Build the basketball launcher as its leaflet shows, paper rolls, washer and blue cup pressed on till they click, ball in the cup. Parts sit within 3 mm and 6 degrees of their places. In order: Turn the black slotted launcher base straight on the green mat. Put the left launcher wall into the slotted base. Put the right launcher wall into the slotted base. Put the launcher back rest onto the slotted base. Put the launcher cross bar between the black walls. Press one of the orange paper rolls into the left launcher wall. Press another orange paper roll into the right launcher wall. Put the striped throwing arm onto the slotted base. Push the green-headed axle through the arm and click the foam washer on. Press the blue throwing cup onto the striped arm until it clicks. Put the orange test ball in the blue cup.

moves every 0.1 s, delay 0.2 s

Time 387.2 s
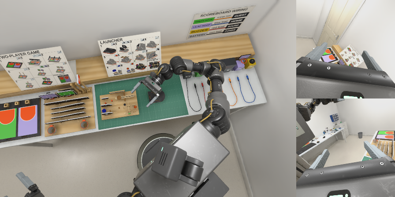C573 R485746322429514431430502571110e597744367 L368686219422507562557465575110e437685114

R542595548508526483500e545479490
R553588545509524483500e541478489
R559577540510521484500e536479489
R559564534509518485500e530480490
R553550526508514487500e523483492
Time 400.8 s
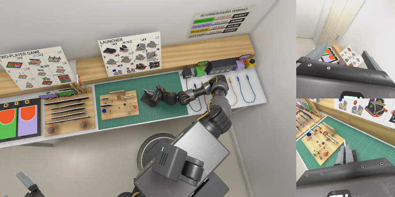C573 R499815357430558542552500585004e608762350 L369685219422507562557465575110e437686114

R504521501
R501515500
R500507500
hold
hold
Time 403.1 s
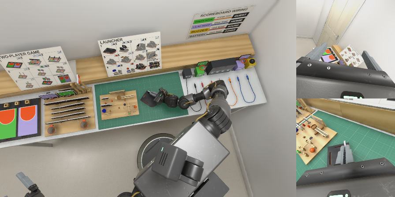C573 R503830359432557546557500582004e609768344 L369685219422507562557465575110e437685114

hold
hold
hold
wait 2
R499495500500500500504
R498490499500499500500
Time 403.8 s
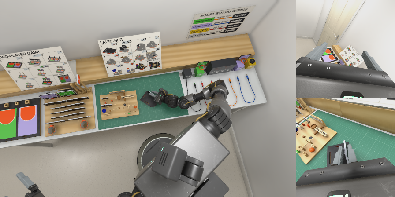C573 R503830359432557546557500582015e609768344 L369685219422507562557465575110e437685114

R492483498500497500500
R483479495500495500500
R467478491500491500500
R453482487500488500500
R441486484500484500500
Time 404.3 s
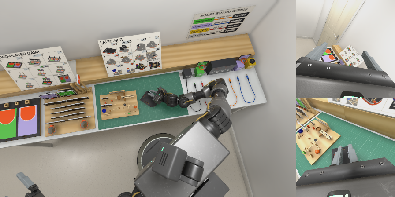C573 R499824358431557544553500585019e608766346 L369685219422507562557465575110e437685114

R434490482500482500500
R432493481500481500500
R432495480499481500500
R433497480499481500500
R431498480499481500500
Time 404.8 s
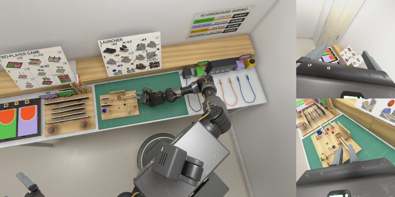C573 R471818350421557524529499596019e590767352 L369686219422507562556465575110e437685114

R432501480500481499500
R434501480500481499500
R440502481500483500500
R447501484500485500500
R463501488500489500500
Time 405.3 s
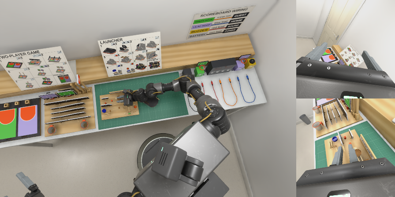C573 R439818340418557499499500600019e560765353 L369686219422507562556465575110e437685114

R476499493500493500500
R490500497
R496500499500499500500
hold
R500500500
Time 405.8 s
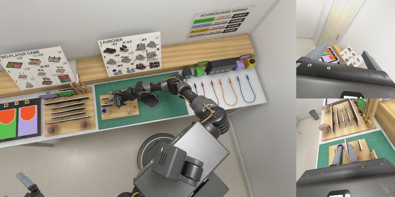C573 R425819336419557488485500599019e542762350 L368686219422507562556465575110e437685114

hold
hold
R498502500
R495505499
R489509498
R484512497
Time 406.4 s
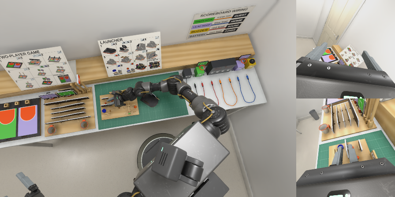C573 R424819336419557488485500599019e541762350 L369685219422507562557465575110e437685114

R482514497
R484514498
R489513499
R494512499
R498510499
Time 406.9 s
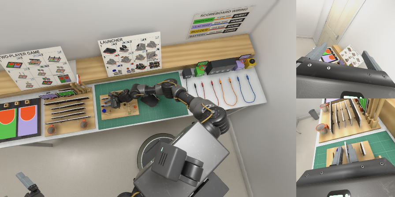C573 R417825335419557488485500599019e533762344 L368686219422507562556465575110e437685114

R499507500
hold
hold
hold
hold
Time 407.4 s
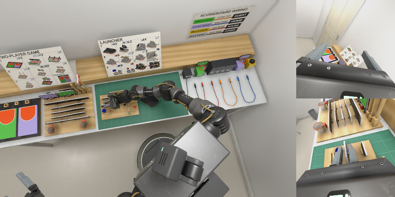C573 R416829335419557488485500599019e530763341 L369686219422507562557465575110e437685114

R501500500500500500481
hold
hold
hold
hold
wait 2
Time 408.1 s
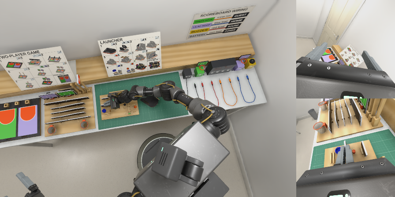C573 R416829335419557488485500599004e530763341 L369685219422507562557465575110e437685114

hold
R500496500
R500491500
R503482501500501500500
R508474501499502500500
R519467503499505500500
R530465504500508500500
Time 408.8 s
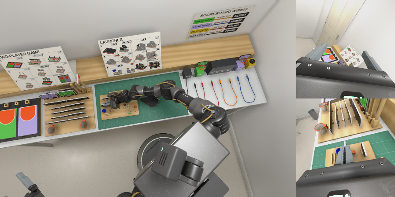C573 R416826334419557488485500599004e531763342 L368686219422507562557465575110e437685114

R545470506500512500500
R555478507500515500500
R563487507500517500500
R566492507500518500500
R569497508500520500500
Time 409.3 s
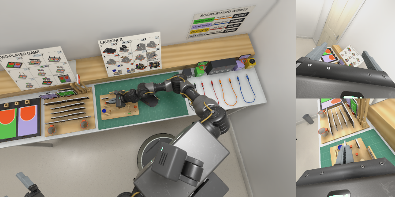C573 R432812337418558500500500600004e550763353 L368686219422507562557465575110e437686114

R570500509500520501500
R570504508500520501500
R570506508500520500500
R567510508500519500500
R563514508500518500500
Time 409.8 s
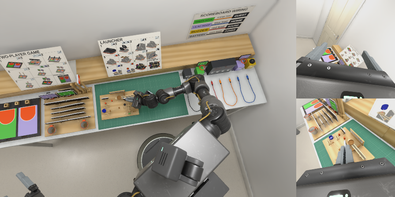C573 R463809340422557525530500595004e579768352 L369685219422507562557465575110e437686114

R553520507501515500500
R540525505501512500500
R524529504
R512529502501504500500
R504522502
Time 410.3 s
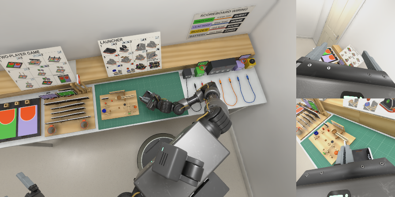C573 R490816343430557543553501585004e598774342 L369685219422507562557465575110e437685114

R501514500
R500507500
hold
hold
hold
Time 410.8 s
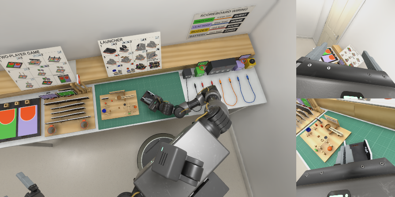C573 R493825344432557546556500583004e600777338 L369685219422507562557465575110e437685114

R500502500
R500504500
R500505500
R501505500
hold
hold
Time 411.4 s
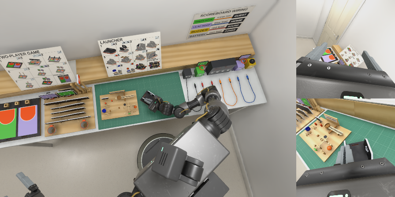C573 R493826344432557546556500583004e599777338 L369685219422507562557465575110e437685114

R500500500
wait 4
R500501500
R500502500
R500504500
R500505500
R500506500
